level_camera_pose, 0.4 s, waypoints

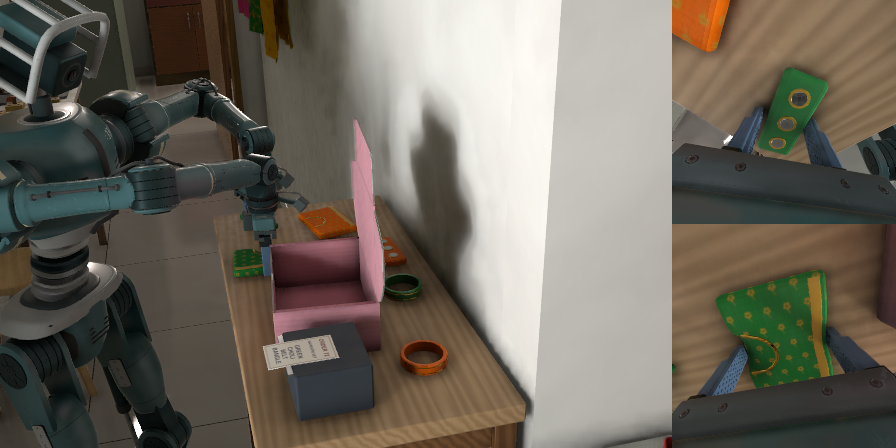R -191 786 1531, -1 100 2, 11 2 -99, 99. L -230 787 1747, -10 99 10, -72 0 -69, 52. Base. Camera 801, -2 42 91, 100 5 0
R452696633499600502511502401099 L443697687490599510428500431052 B500500500

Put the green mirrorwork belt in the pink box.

R452697632500600500510500401079 L442697686489599510428499431012
